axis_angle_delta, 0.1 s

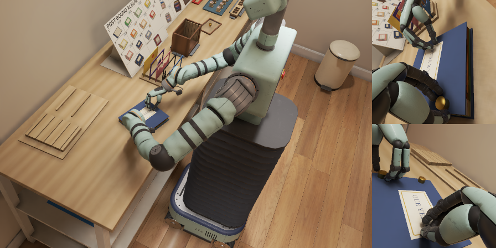R 403 61 38, -5 40 -91, 88 45 15, 2, tips 13 32 104, 20 46 106, 5 47 105. L 397 205 39, 0 0 -100, -39 92 0, 24, tips 12 -21 104, 21 -57 105, 5 -58 105. Base. Camera -69 1115 1322, 17 -62 -76, -91 -40 11

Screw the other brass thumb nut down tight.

right position: -0.1 -0.1 -1.0; rotation: -0.46 0.88 -0.08 0.9; gripper: 0.5; thumb: 0.0 0.0 0.0; index: 0.0 0.0 0.0; middle: -0.1 0.5 0.3
left position: 0.0 0.0 -0.1; rotation: -0.61 -0.12 -0.79 0.1; gripper: 2.3; thumb: 0.0 0.0 0.0; index: -0.1 0.2 0.0; middle: 0.0 0.2 0.0
base: 0.0 0.0 0.0
